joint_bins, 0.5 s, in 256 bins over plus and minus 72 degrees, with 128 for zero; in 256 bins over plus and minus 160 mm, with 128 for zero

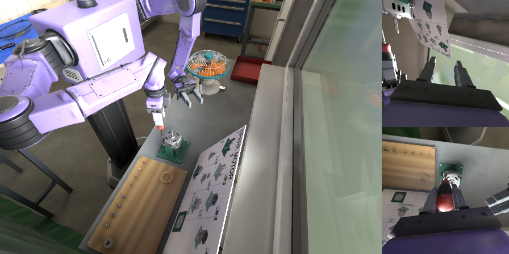R joints 97 48 83 124 -55 -104 84, 396 -127 228, 0 0 -100, -41 91 0, 33. L joints 112 -6 8 128 -70 122 -54, 445 68 174, 80 -60 -6, 60 80 -1, 46. Torso joints 829. Base. Camera 721 -513 755, -29 58 -76, 89 46 1

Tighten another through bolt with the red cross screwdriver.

140 127 116 128 129 137 203 1 128 128 128 128 128 128 128 125 127 128 128 128
